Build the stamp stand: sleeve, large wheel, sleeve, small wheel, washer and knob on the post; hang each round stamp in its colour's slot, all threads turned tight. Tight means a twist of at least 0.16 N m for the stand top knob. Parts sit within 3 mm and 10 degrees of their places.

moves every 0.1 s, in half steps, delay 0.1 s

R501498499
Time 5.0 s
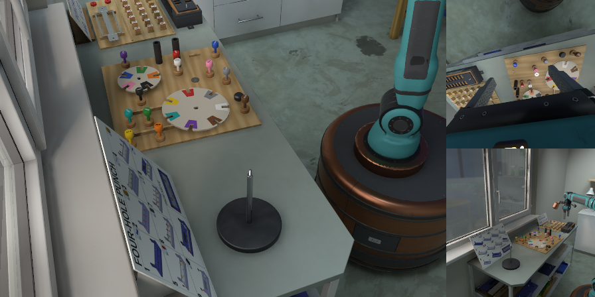C544 R507664605500600500534500406110

R501494499
R501490499
R489494499502494496500
R470504500505488490500
R442526501508480482500
R416550503511474477460
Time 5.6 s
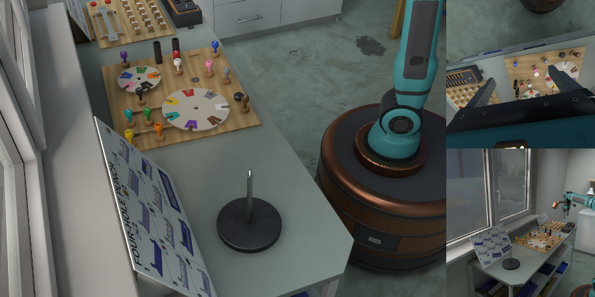C544 R505664605502600501537500407110

R399570505514470471460
R389586506516466470460
R385594507519466470500
R384598505520464471500
R385600507521464473460
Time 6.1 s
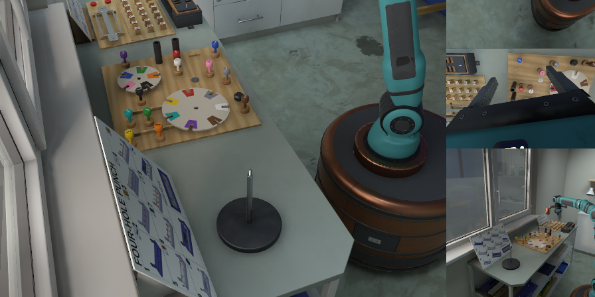C544 R484678606520597513556500417091

R385604507523466474474
R395602506521470478500
R408598505519474483500
R433584504513482488500
R462568502
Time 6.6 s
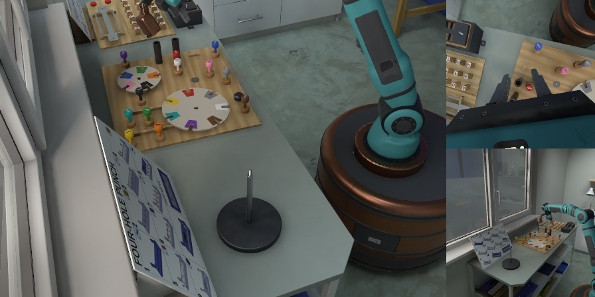C544 R460700608532589534573500432044

R484546501504496499500
R497526500501498501500
hold
hold
hold
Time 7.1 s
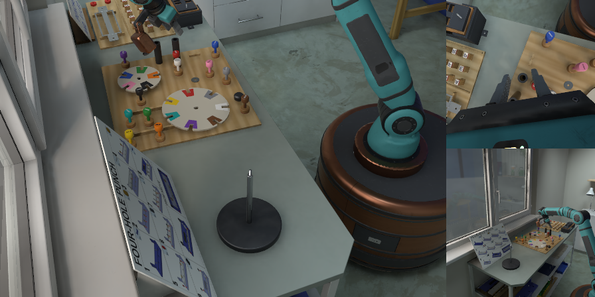C544 R455710608532587538577500436044

hold
hold
hold
hold
R504494499
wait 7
R501502499
R503510497
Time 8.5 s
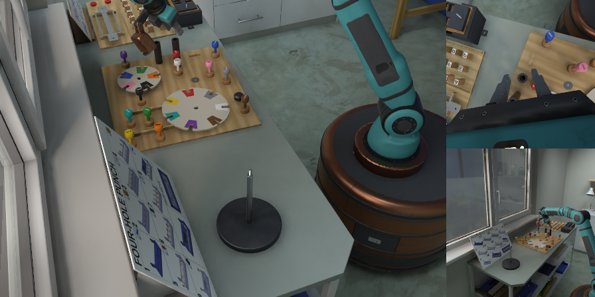C544 R455710608532587538577500436044

R503532497
R501550499
R501558499
R501550499
R501532499
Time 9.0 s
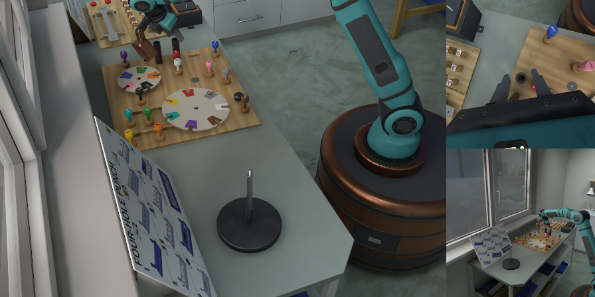C544 R455717608532587538577500436044

R504518499500500500460
R503508500500500500460
R501502499500500500460
R501498499500500500476
hold
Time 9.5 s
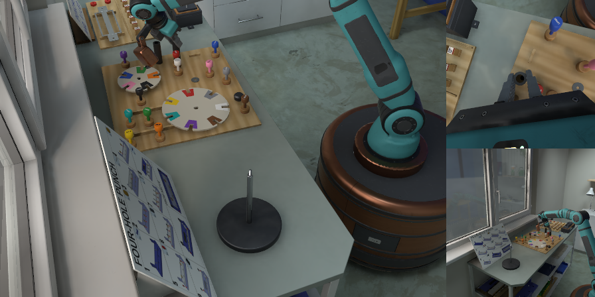C544 R455722608532587538577500436023

R501492499
R501482499
R503456497
R506426492
R512396468501498501500
R520378439500494500500
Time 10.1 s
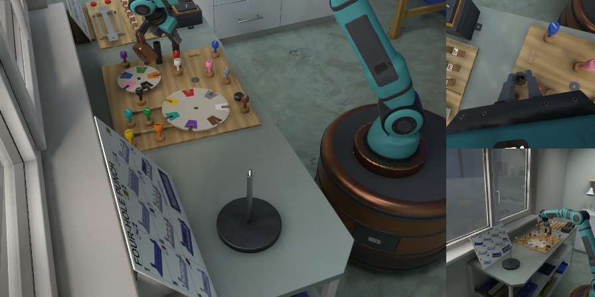C544 R456717607532586538577500436023

R530380405500490500500
R539390382500488500500
R542406365500486500500
R546420357500482500500
R546430351500478500500
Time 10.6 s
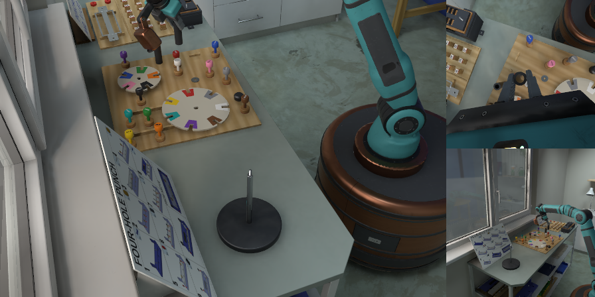C544 R461694589529587541581500441023

R546438348500474500500
R546444345500472500500
R548450344499470499500
R549452343499470499500
R548456341497470500500
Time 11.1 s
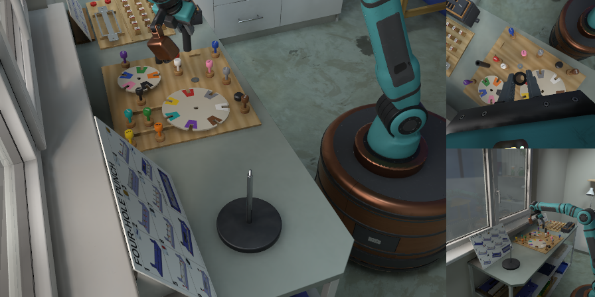C544 R471682557521586546590500457023

R549460340499470501500
R549462340499470501500
R548464338500470500500
R548466338499470499500
R547468340499470499500
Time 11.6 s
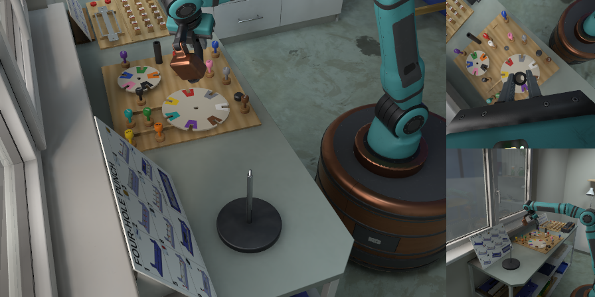C544 R481673524510586549598501478023

R548470338497470500500
R548472338497470500500
R547474337497470500500
R547476337497470500500
R547478337497470500500
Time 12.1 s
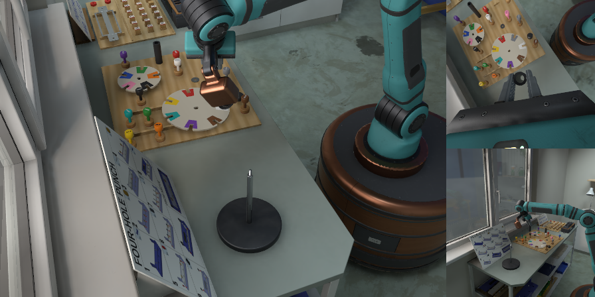C544 R491667490500587550600500500023

R547478337497470500500
R547480337497472500500
R548482335499474499500
R548486335499476499500
R549490337499480499500
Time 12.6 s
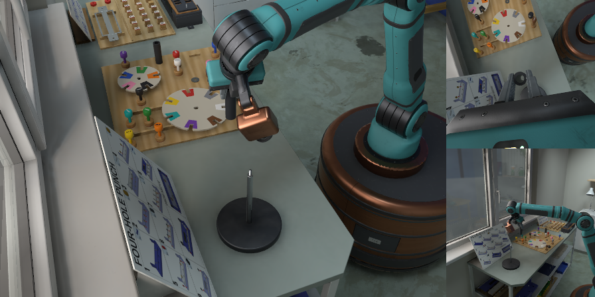C544 R501663456490587547598500521023

R548494341497482500500
R543500359499486501500
R536508384500490500500
R525518423503494500500
R513528458503498500500
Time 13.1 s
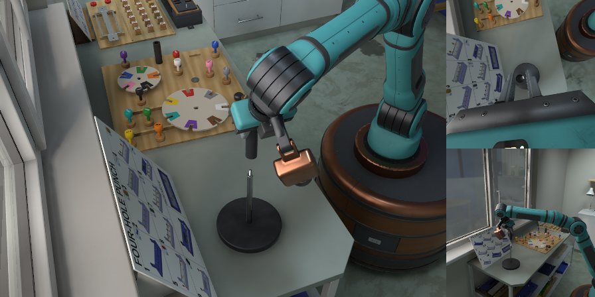C544 R511662424484588545594500533023

R506524486
R503516497501500501500
hold
R501502501
hold
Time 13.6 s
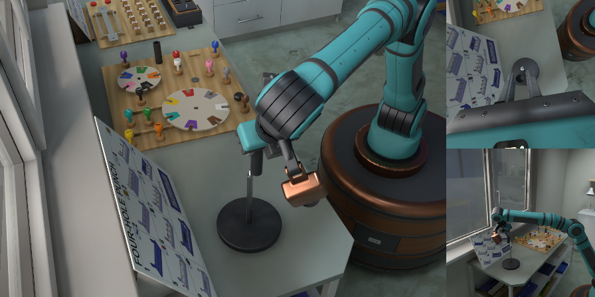C544 R513667419483587547594500534023

hold
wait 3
R501496504
R500496506
hold
hold
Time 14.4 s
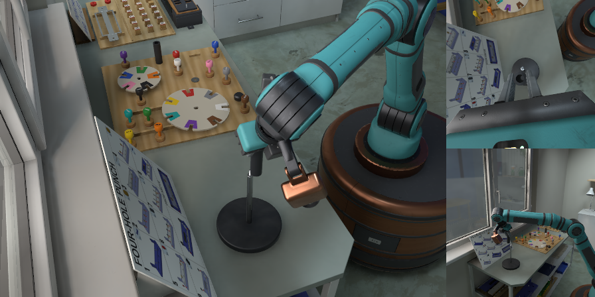C544 R512667419483587547594500534023

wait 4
R501498507
R499502511
R494510527
R491522541
R489534542
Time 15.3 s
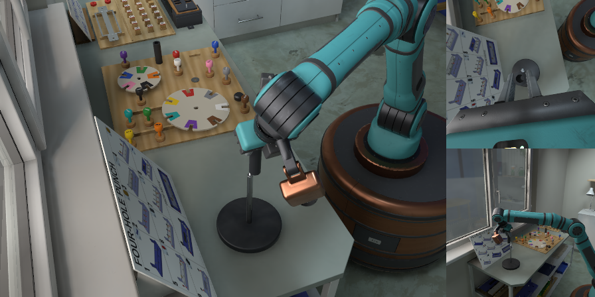C544 R512669421483587547594500534023

R493540534500500500500
R496536520
R500530508
R501522504
R501518501
